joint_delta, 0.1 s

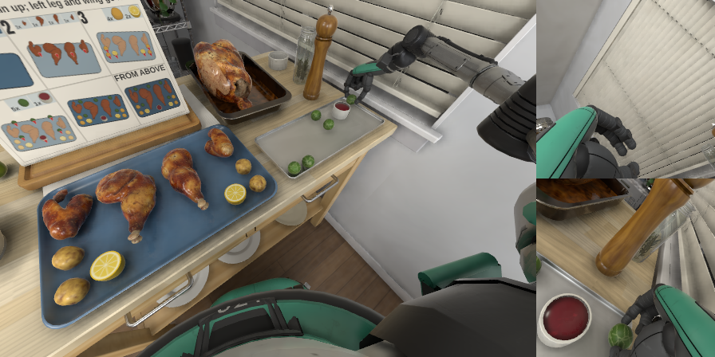R joints 86 54 -81 45 107 -55 -38, 641 -472 39, 0 0 -100, 93 36 0, 16, tips 15 26 125, 16 70 125, 6 44 74, -10 40 66, -21 39 60. L joints 126 78 -105 120 -38 4 143, 522 140 381, 60 -62 -51, -37 34 -86, 14, tips 15 -32 124, 24 -62 125, 6 -61 125, -10 -40 66, -22 -39 60. Torso joints 269. Base. Head -14 49. Camera 117 -19 412, 55 -16 -82, -25 -97 2

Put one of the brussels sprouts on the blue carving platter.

R528509504515482471521484t501512497i501488497m500500497r500500497l501500497 L500500500500500500500501t500501500i500500500m500500500r500500500l500500500 B500500500
